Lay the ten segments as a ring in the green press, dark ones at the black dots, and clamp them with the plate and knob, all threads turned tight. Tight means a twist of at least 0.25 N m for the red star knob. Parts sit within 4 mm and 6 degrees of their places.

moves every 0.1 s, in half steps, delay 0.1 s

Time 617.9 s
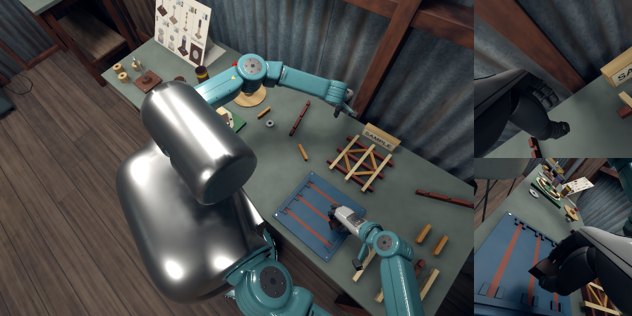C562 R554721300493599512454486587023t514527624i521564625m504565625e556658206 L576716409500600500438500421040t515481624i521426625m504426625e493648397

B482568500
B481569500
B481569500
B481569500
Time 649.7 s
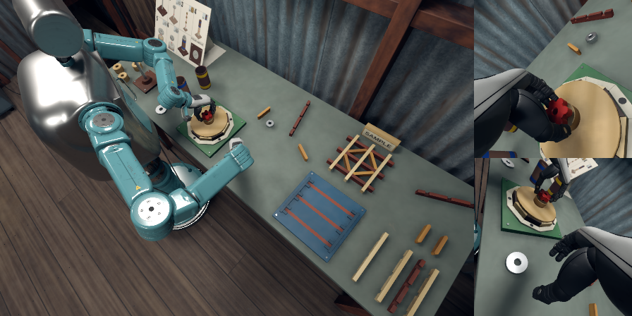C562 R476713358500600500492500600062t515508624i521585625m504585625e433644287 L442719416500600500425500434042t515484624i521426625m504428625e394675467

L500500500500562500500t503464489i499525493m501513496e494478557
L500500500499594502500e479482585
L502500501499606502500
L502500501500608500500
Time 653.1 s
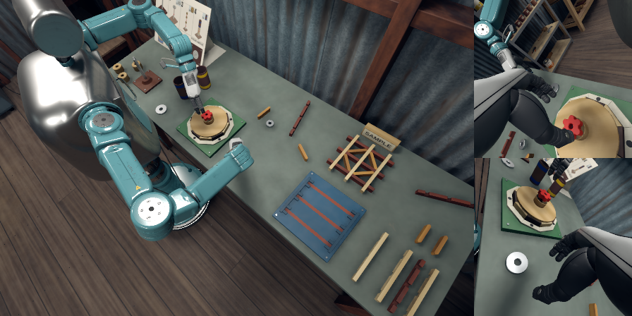C562 R476713358500600500492500600062t515508624i521585625m504585625e433644287 L435696415501600500469500595066t515494624i521413625m504413625e389649496

L469464493
hold
hold
L500500500
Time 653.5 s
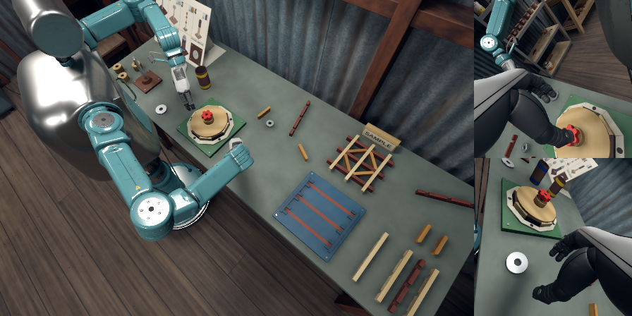C562 R476713358500600500492500600062t515508624i521585625m504585625e433644287 L430690413500600500469500595066t515494624i521413625m504413625e387643498

hold
L500500500
hold
hold
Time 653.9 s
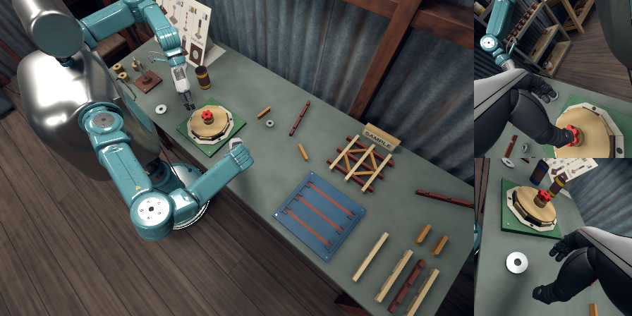C562 R476713358500600500492500600062t515508624i521585625m504585625e433644287 L430689413500600500469500595066t515494624i521413625m504413625e387644498

hold
hold
hold
hold
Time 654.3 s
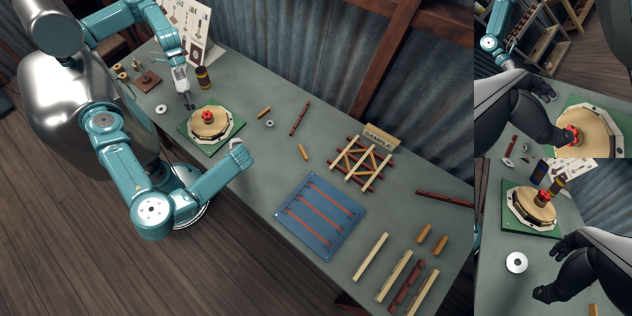C562 R476713358500600500492500600062t515508624i521585625m504585625e433644287 L430690413500600500469500595066t515494624i521413625m504413625e387644498

hold
hold
hold
hold
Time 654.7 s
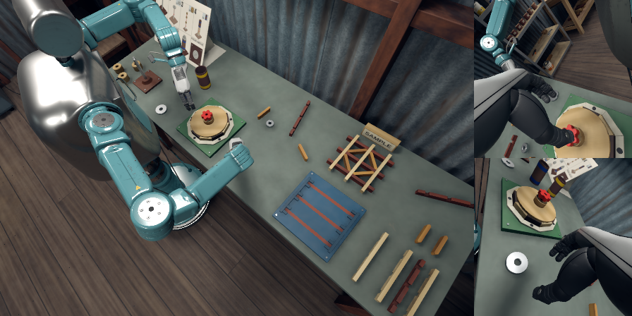C562 R476713358500600500492500600062t515508624i521585625m504585625e433644287 L430690413500600500469500595066t515494624i521413625m504413625e387644498

done
